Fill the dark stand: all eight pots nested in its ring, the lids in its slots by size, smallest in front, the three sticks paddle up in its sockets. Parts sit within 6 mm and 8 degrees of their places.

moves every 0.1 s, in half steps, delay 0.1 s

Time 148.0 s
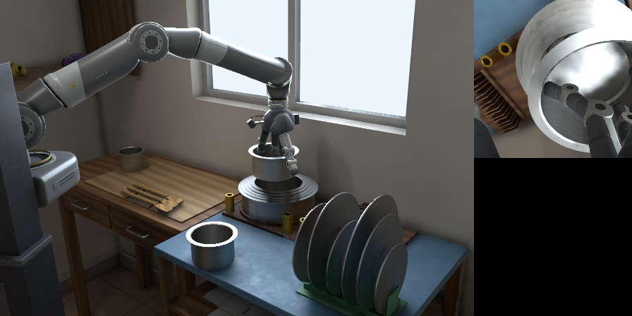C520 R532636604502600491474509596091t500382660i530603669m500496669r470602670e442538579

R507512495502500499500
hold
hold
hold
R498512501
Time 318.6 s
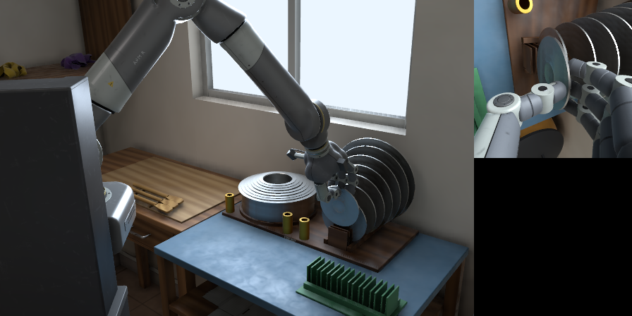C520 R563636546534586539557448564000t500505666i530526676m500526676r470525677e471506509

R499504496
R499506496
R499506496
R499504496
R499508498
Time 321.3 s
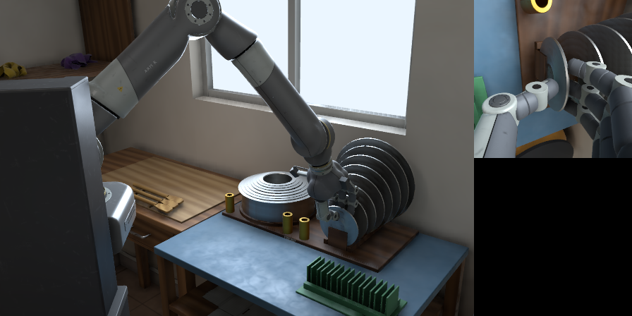C520 R563651547529590533559456568010t500492673i530526676m500526676r470525677e478515516

Rt500492502
Rt500493501
Rt500493501
Rt500494501
hold
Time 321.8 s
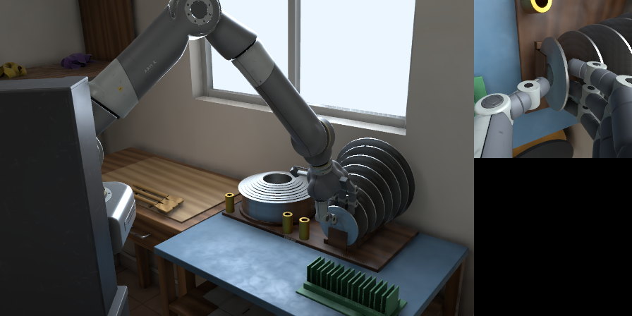C520 R563651547529590533559456568021t500481676i530526676m500526676r470526677e478515516

Rt500498500
hold
R500498500
R500486500
R500470500
R500450500
R498436501
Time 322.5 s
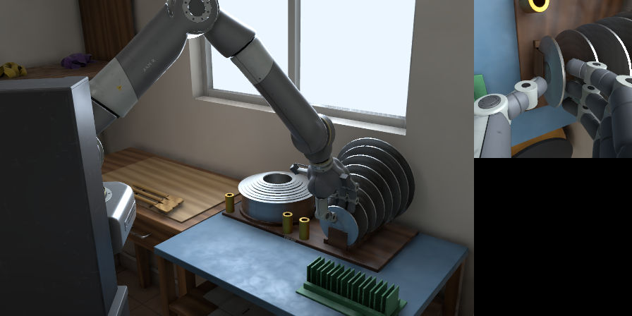C520 R563646547529590533559456568023t500479676i530526676m500526676r470526677e474512516

R489436506
R481444511500498500500
R479466512498490501500
R479486512496482501500
R467498520494474500500
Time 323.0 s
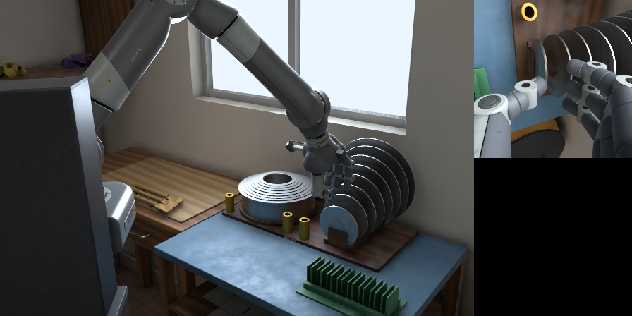C520 R559633549528590533556457571023t500479676i530526676m500526676r470526677e467505516

R453502529494466500500
R442502535494464500500
R441504536494464500500
R439504538492464501500
R437506537492462501500
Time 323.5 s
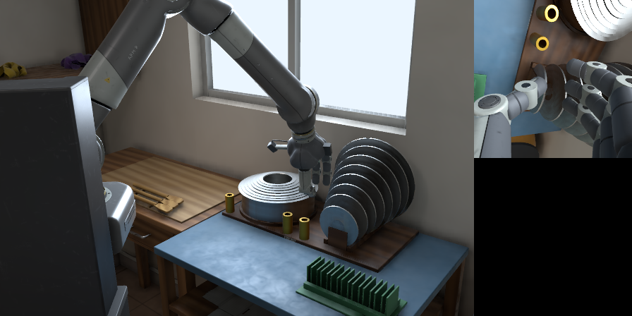C520 R544634559516593535527462589023t500479676i530526676m500526676r470526677e462502516

R439506537494464500500
R441506536494464500500e482496515
R439506537492464501500
R439506538492464501500
R439504538494464500500
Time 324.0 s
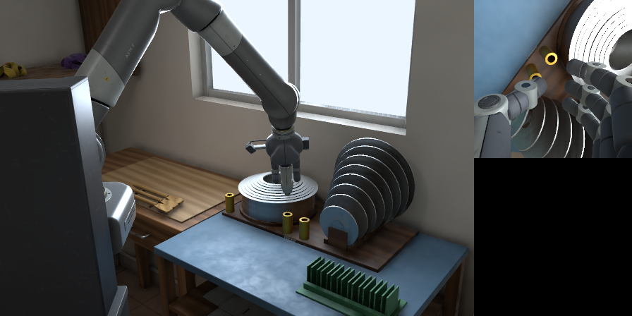C520 R528635568505595532498468595023t500479676i530526676m500526676r470526677e458501519

R441506536494464500500
R439506538494462500500
R439508538492462501500
R439506537492464501500
R439506537494464500500
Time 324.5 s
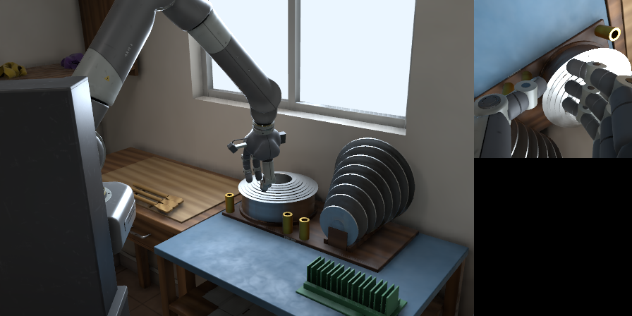C520 R511637578495597525464475590023t500479676i530526676m500526676r470526677e454501524

R439508538494464500500
R441508538492464501500
R441508538492464501500
R439508538494464500500
R437508537495464498500
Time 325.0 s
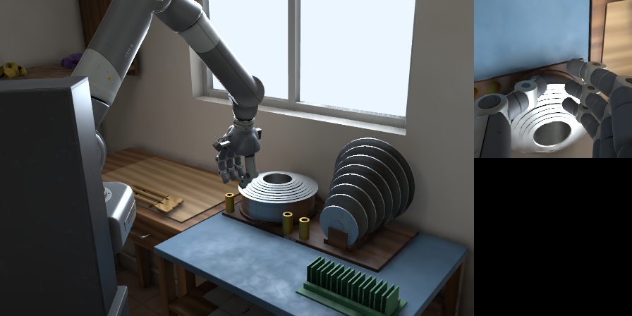C520 R494639588488598516436480574023t500479676i530526676m500526676r470526677e450503530

R439508537495464498500
R439508537497464497500
R439510537501464496500
R438510535502464493500
R439510537500464494500e472504523
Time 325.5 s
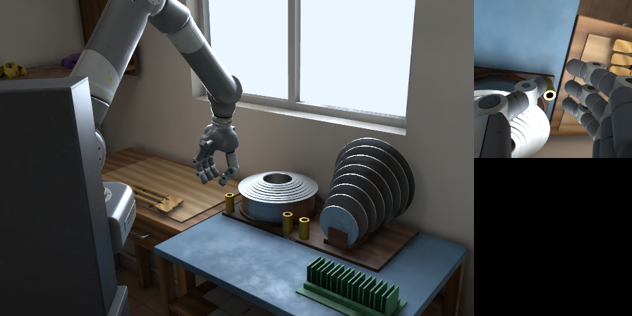C520 R476642599488599509412486545023t500479676i530526676m500526676r470526677e444504535

R439510537500462494500e473506525
R439510537500464494500e476506521
R440510534501464496500e475508519
R441510536502464495500e476508521
R439510537502464493500e476508521
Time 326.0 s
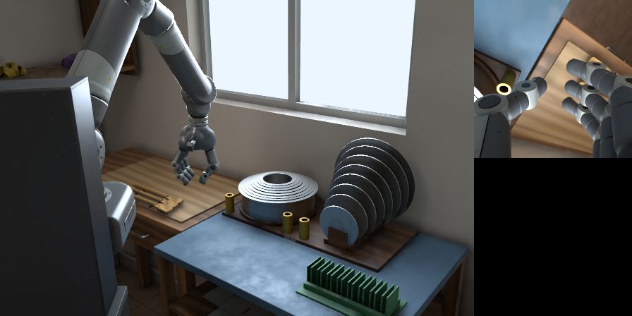C520 R461645607491599505402490515023t500479676i530526676m500526676r470526677e437506541

R441510536500464494500e476510521
R440512534500464494500
R441512536500464494500
R439510537501462496500
R438510535502462495500
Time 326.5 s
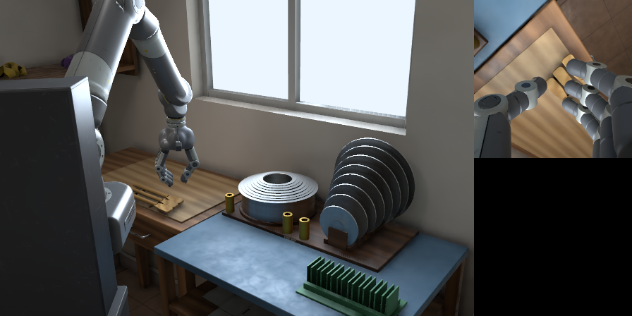C520 R444648617495600503402496480023t500479676i530526676m500526676r470526677e430509548

R440512534502464493500
R438512535500464494500
R441514536500464494500
R442514535502464493500
R444512533502464495500
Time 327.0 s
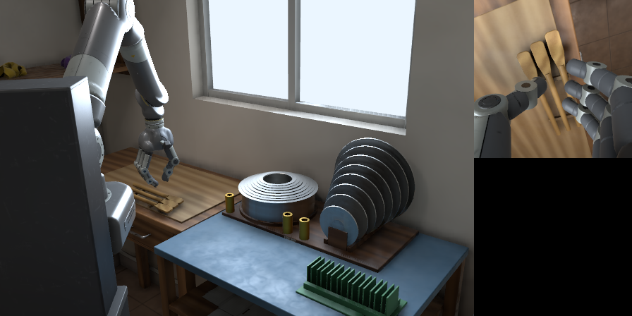C520 R428651627500600503415502447023t500479676i530526676m500526676r470526677e422515554

R447510529502464495500
R461510522501468496500
R471510514501476496500
R469522520501486497500
R457536524
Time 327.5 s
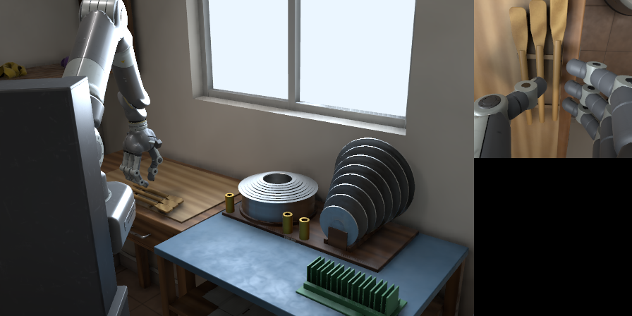C520 R416654634504600504434506425023t500479676i530526676m500526676r470526677e417520559

R465536521
R479528512
R491514505
hold
hold
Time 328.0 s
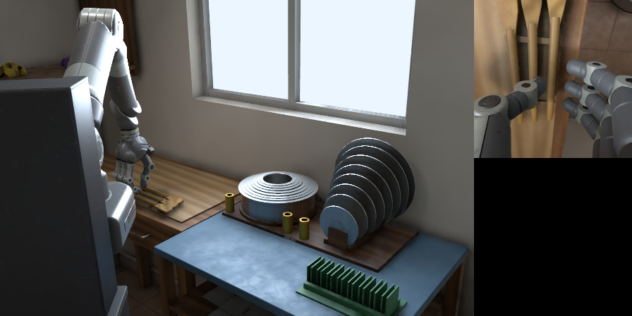C520 R410662638504600504434506425023t500479676i530526676m500526676r470526677e414525563

hold
R501510497t500498500i500500502m500499502r500499502
R501522497r500498502
R499536498i500499502m500497501r500497501
R499542498502502499500i500496501m500495500r500495500e488522515
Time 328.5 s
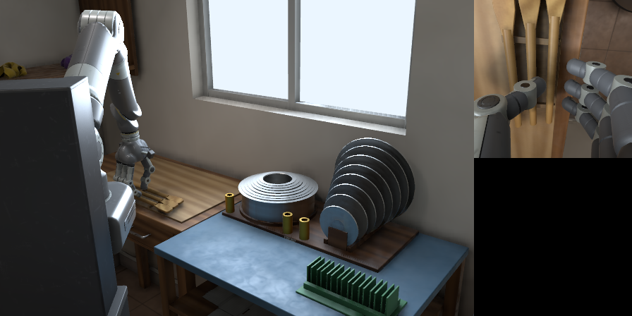C520 R410666637504600504434506425024t500478676i530526678m500525678r470524678e415528564

R499538498i500495500m500495500
R499530496t500501500i500499500m500499500r500499500
R499520498500500500500t500499500i500497500m500498500r500499500
R499514496i500498500m500499500
R497506499
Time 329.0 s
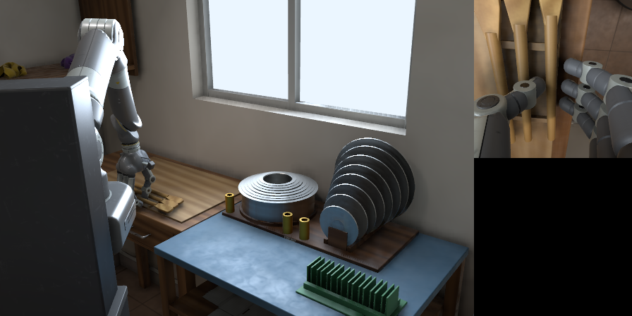C520 R409674637504600504434506425020t500477676i530521678m500521678r470521678e413532567

hold
hold
Rt500505500i500495500m500496500r500496500
Rt500506500m500495500r500495500
Ri500495500m500495500r500495500
Rt500503498i500498499m500499499r500499499
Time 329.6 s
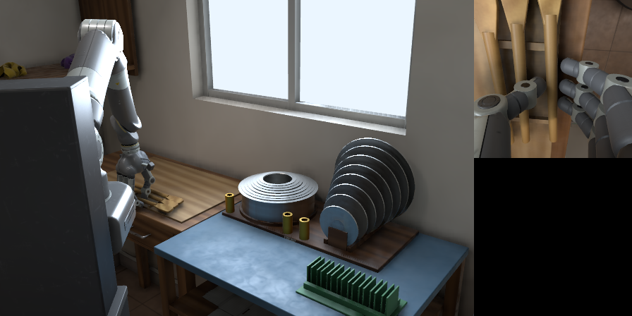C520 R409674637504600504434506425013t500480676i530517678m500517678r470518678e413532567

Rt500509496i500496498m500496498r500496498
Rt500515493i500493497m500493497r500493497
Rt500516493i500492497m500492497r500491497
Rt500516493i500491497m500492497
Rm500491497r500490497
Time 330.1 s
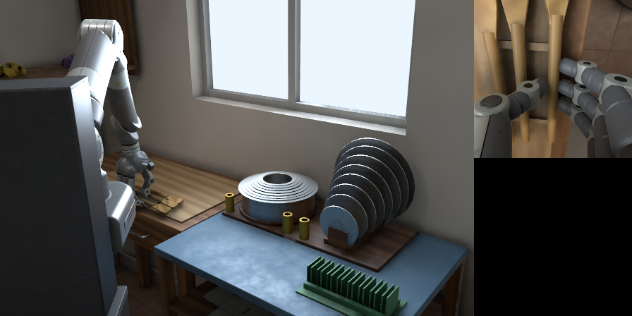C520 R409674637504600504434506425009t500483675i530516678m500516677r470516678e413532567

hold
hold
R500486500t500516493
R500466500
R503438497
R510420492
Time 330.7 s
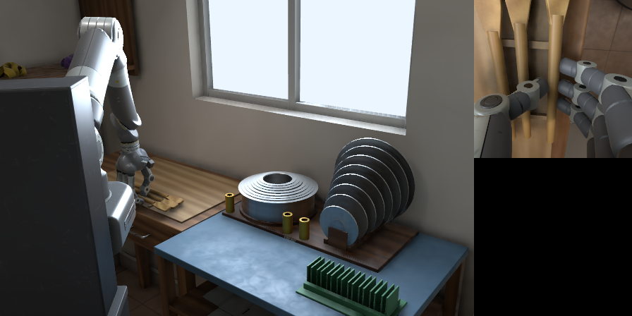C520 R409669637504600505434506425009t500483675i530515678m500516677r470516678e413527564

R526420484499500498500
R538436476496498495500
R540460475493494486500
R538478476491492475500
R552484467489490470500
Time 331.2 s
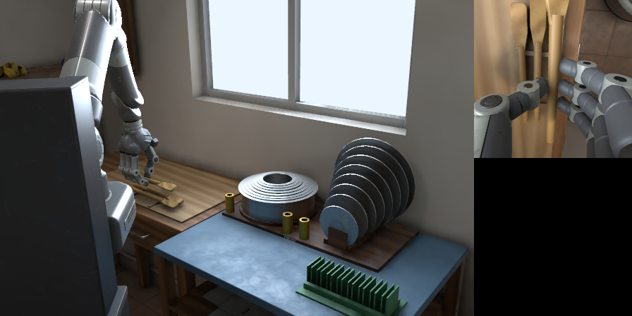C520 R418652631511599502437509423009t500483675i530515678m500516677r470516678e412517557

R573482455488488466500
R587482446487488464500
R587482446487488464500e461490486
R587482446485488465500e460494489
R588482443485488465500
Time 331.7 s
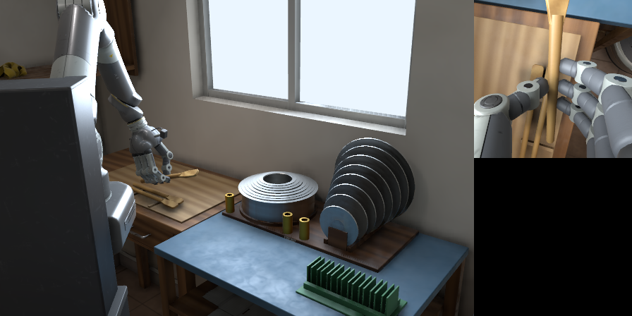C520 R439647618541591495450518415009t500483675i530515678m500516677r470516678e404513553

R589482445487486464500
R589482445487486464500
R588482443487488464500
R590482443487488462500
R589484445487488462500
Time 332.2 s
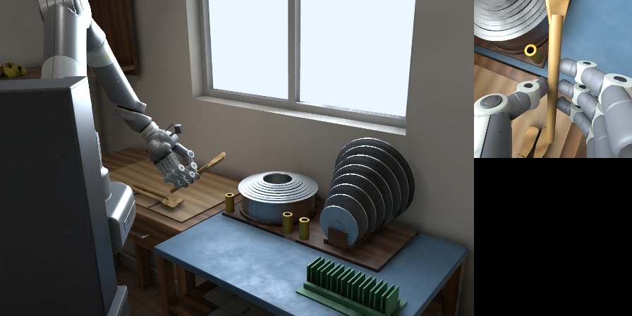C520 R464641603568573492467521408009t500483675i530515678m500516677r470516678e396513552

R589484445487488464500
R591484445487486464500
R590484443487486464500
R590484443489486464500
R590484443489486464500
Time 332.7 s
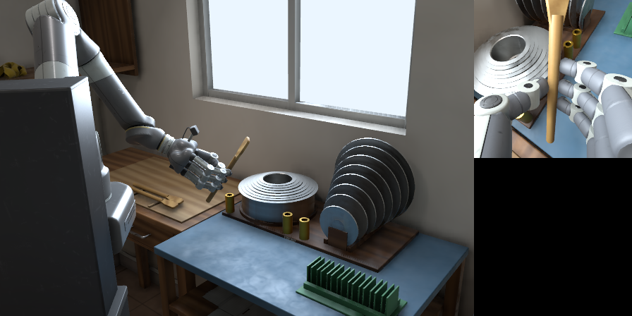C520 R489636588588546495485518403009t500483675i530515678m500516677r470516678e385524557

R590484443487488464500
R590484443487488464500
R592484442487486464500
R589484445487486464500
R575488454489488468500t500515494i500490496r500490496
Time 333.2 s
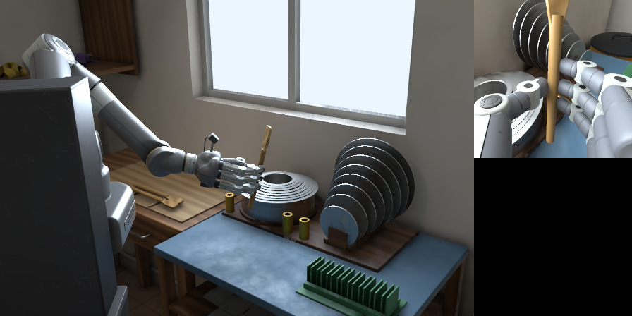C520 R515631572599515502501508400009t500483675i530515678m500516677r470516678e378553568

R559492464490490472500
R548496473495492479500
R546502481496494489500
R560512489498498494500
R572518494
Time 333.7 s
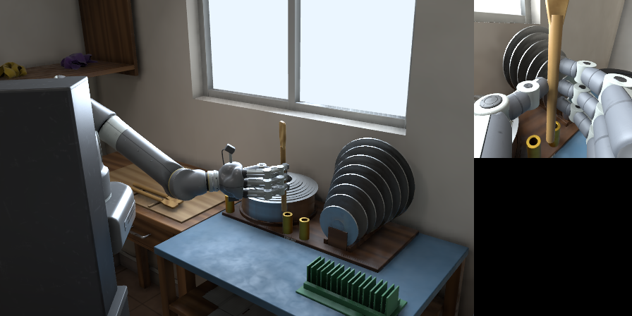C520 R530629565600497509509501400009t500483675i530515677m500515677r470516678e386574575

R559518498
R539514501
R517506500
hold
hold
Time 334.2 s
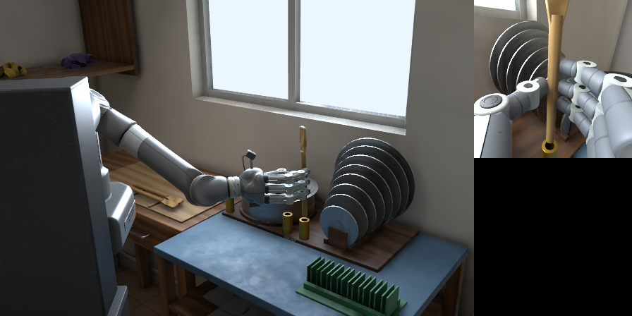C520 R542633565600496509509501400009t500483675i530515677m500515677r470516678e394579577

hold
R498504501
R498508501501500502500
R498510501
R500512500
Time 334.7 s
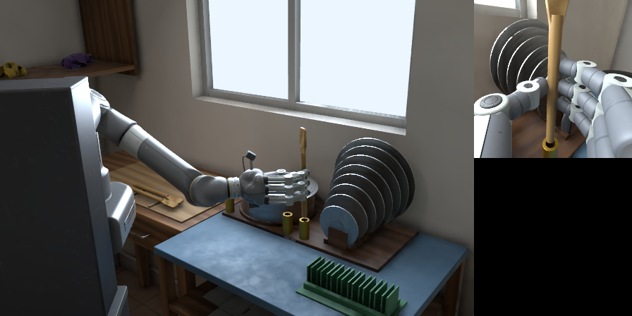C520 R541634565600497509509501400009t500483675i530515677m500515677r470516678e394579577

R500516500
R500520500
R500532500
R500544500
R500552500
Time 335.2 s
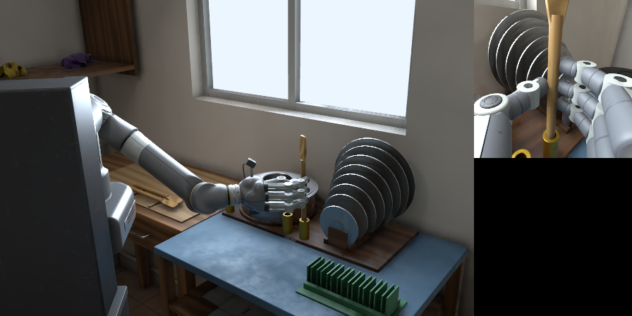C520 R542642565600497509509501400009t500483675i530515677m500515677r470516678e395585577

R500552500e515534499
R499538498
R500522500
hold
hold
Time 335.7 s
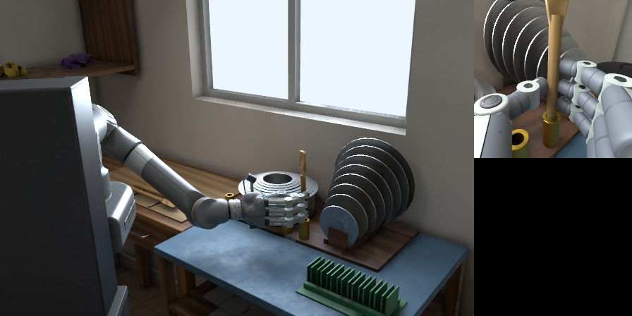C520 R542651565600497509509501400009t500483675i530515677m500515677r470516678e398591577

hold
Rt500508497i500495498m500496498r500495498
Rt500501500i500499500m500499500r500499500
R500500500t500499500i500502500m500502500r500501500
Rt500498500i500503500m500503500r500503500
Rt500497500i500504500m500504500r500504500
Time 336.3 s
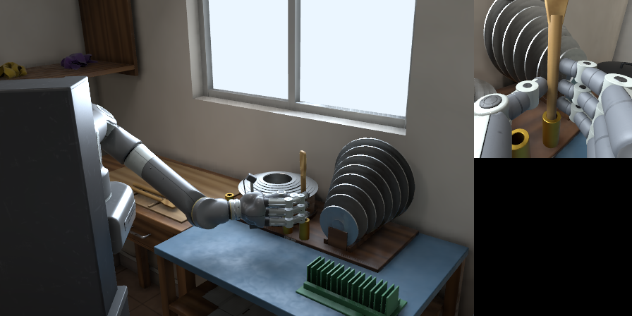C520 R542651565600497509509501400013t500481676i530517678m500517678r470517678e398591577

Rt500492500i500507500m500507500r500508500
Ri500507500
Rm500505500
hold
hold
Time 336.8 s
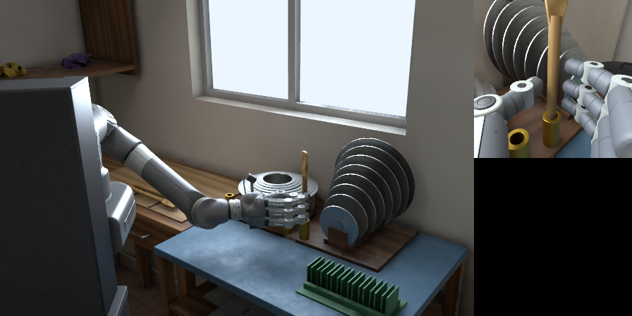C520 R542651565600497509509501400028t500473676i530525678m500524678r470525678e398591577

hold
Rt500499500
hold
hold
hold
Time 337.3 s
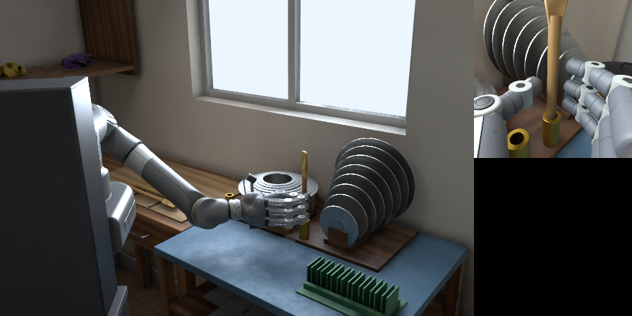C520 R542651565600497509509501400029t500472676i530525678m500525678r470525678e398591577

hold
hold
hold
hold
hold
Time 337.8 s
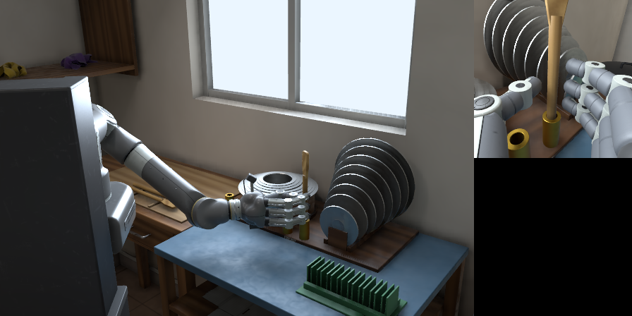C520 R542651565600497509509501400030t500472676i530525678m500525678r470525678e398591577

hold
R487498498
R469498496
R446496496
R427494496
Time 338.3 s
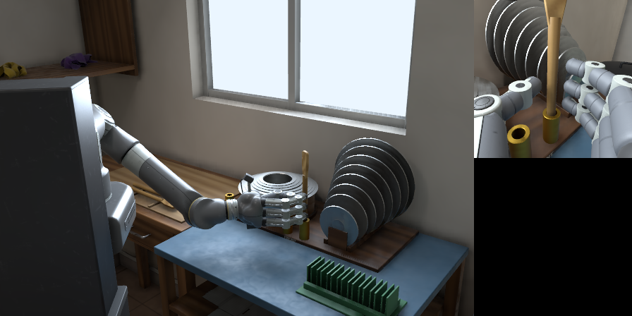C520 R537650564600497509509501400030t500472676i530525678m500525678r470525678e392589576

R422492502
R427492511501500502500
R441492519503504509500
R450490526507508519500
R444488541509512526500
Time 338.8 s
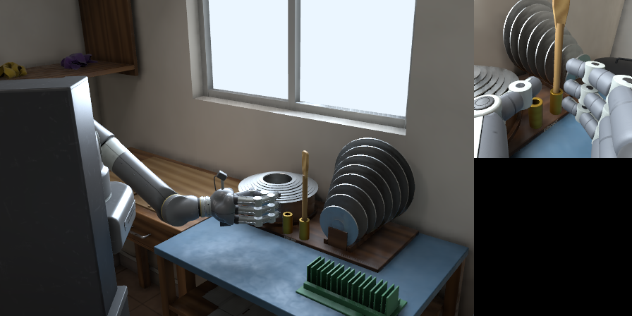C520 R518648567600502508508503400030t500472676i530525678m500525678r470525678e379574573

R432486554511512530500
R424486561511512532500
R422486562511512532500
R423488563512514534500
R423490563512514534500
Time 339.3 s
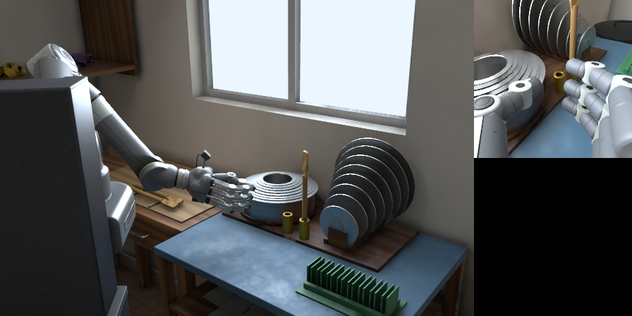C520 R496645583594533498492515401030t500472676i530525678m500525678r470525678e381539565

R423490563512512534500
R424492561512512534500
R424496561512514534500
R425498563512514534500
R425500563512512534500
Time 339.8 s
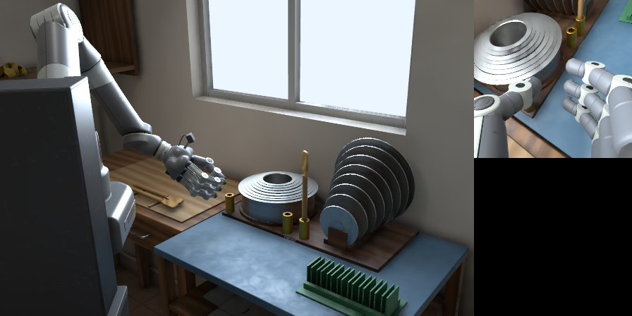C520 R476644598581559493477520405030t500472676i530525678m500525678r470525678e393520556

R426500560512512534500
R428502560512514534500
R428506560512514534500
R428508560512512534500
R427510558513512536500
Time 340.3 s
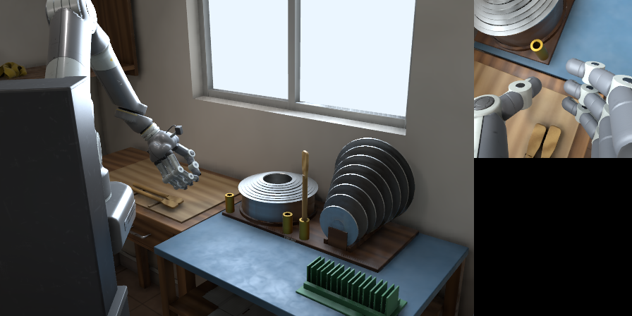C520 R455645614558581493460521411030t500472676i530525678m500525678r470525678e403515555

R427512558513514536500
R430514559512514534500
R430518559512512534500
R429518557513512536500
R432518554512512534500
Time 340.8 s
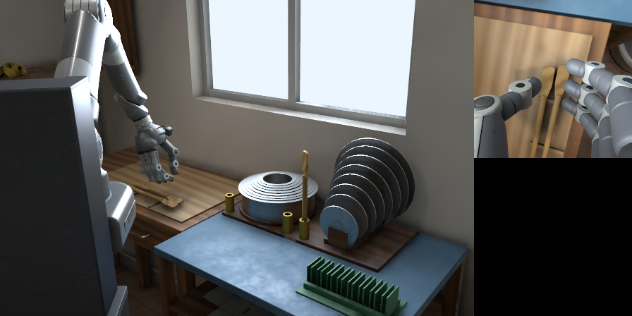C520 R434649630530595497444515419030t500472676i530525678m500525678r470525678e413518558

R438520552511512532500
R453520540511510530500
R469518526509510525500
R471526525507506514500
R463538528
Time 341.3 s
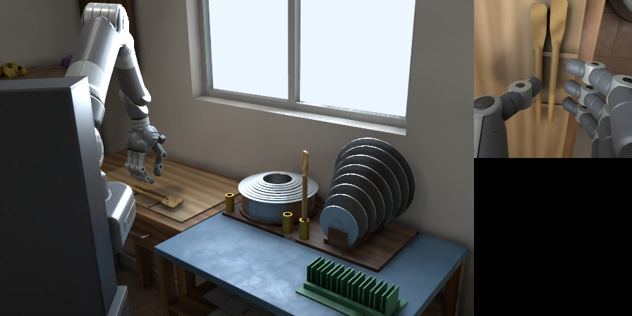C520 R418655642505600505433507426030t500472676i530525678m500525678r470525678e420524562

R466542525501500502500
R480530516
R494516506
hold
hold
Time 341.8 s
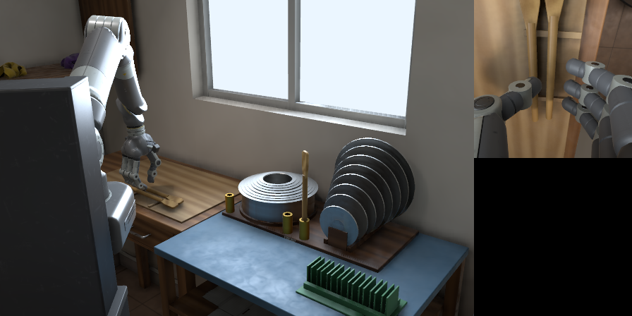C520 R413662646504600505433506426030t500472676i530525678m500525678r470525678e418530566

hold
R501510497t500503500i500497500m500498500r500497500
R501524497t500504500i500496500m500496500r500495500
R502538499t500504500i500496500
R502542499t500501500i500499500m500500501r500499500
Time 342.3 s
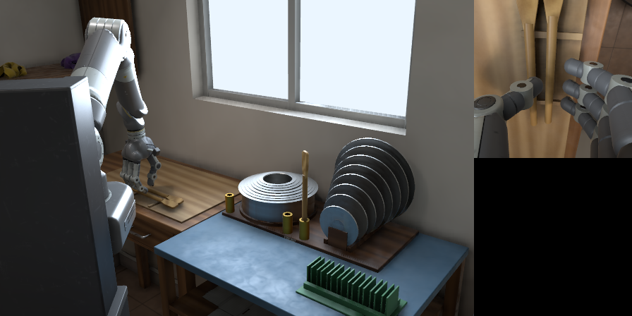C520 R413666645504600505433506426024t500475676i530522678m500522678r470522678e418533567

R499536498t500507498i500497499m500497499r500497499
R497528499t500502500i500499500m500499500r500499500
R497518497t500507498i500497499m500496499r500496499
R498514494t500506498i500497499m500496499r500496499
R499506496t500498501i500501501m500500501r500501501
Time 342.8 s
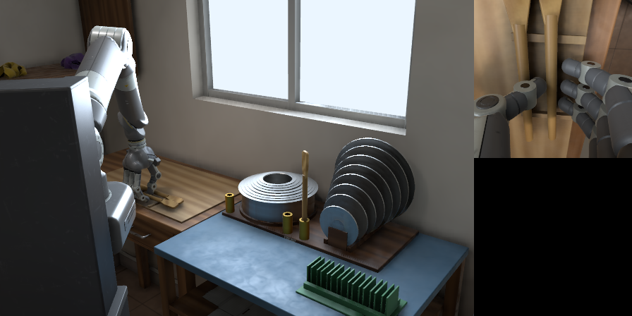C520 R413674645504600505433506426015t500481674i530519677m500519677r470518677e418537569

hold
Rt500495502i500502501m500502501r500503501
Rr500501500
Rt500503501i500496500m500495500r500495500
Rt500505500i500495500
Rt500505500i500495500m500495500r500494500
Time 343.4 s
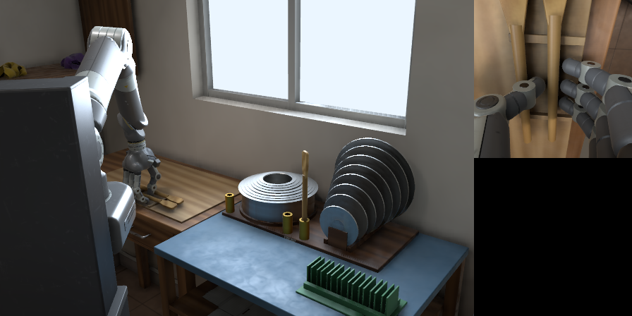C520 R413674644504600505433506426017t500478676i530519678m500518678r470518678e418537569

Rt500501500i500499500m500499500r500499500
R500500500t500507497i500497499m500496498r500496498
Rt500514494i500494497m500493497r500493497
Rt500516493i500492497m500492497r500492497
Rm500492497r500492497
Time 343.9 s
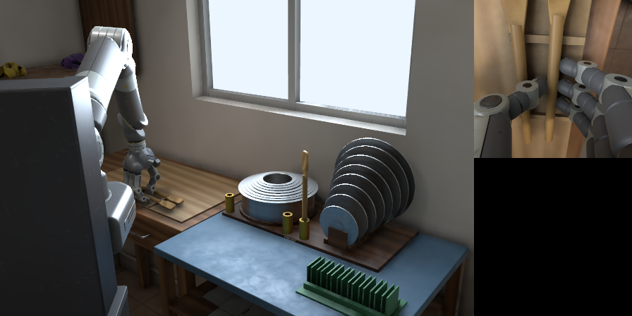C520 R413674644504600505433506426010t500482675i530516678m500515678r470515678e418537569

Rt500516493i500491497m500491497r500491497
Rt500517493m500490497
Rm500490496r500490496
R500498500
R500486500
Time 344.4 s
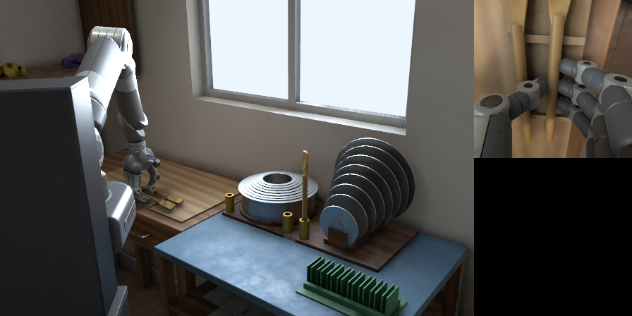C520 R413674644504600505433506426009t500483675i530516678m500515678r470515678e418537569

R500468500e492480490
R504438499
R508418493t500515494r500491497
R524420483
R534438477497498497500
